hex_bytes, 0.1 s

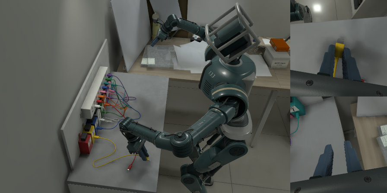R 68 915 1603, -57 82 8, 13 -1 99, 22. L 20 1126 843, 43 88 -21, -44 0 -90, 15. Base. Camera 1175, 1 65 76, 100 -2 0

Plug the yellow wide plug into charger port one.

800800800800800800CD18177FB78986D80C73DFFF800800800
